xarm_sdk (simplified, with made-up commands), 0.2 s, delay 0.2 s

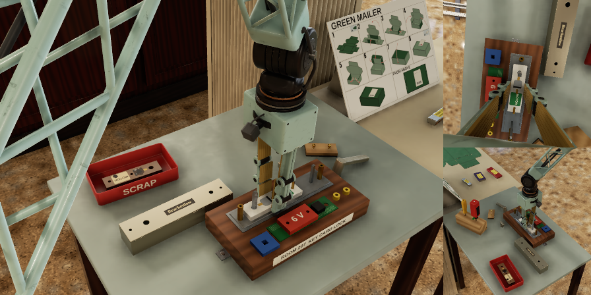R 711 382 76, 0 0 -100, -2 100 0, 37. Base. Camera 241 -161 778, 42 66 -63, 84 -54 0
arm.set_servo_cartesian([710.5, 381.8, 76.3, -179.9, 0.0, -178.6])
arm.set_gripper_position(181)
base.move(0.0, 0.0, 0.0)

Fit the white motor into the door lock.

arm.set_gripper_position(271)
base.move(0.0, -0.1, 0.0)
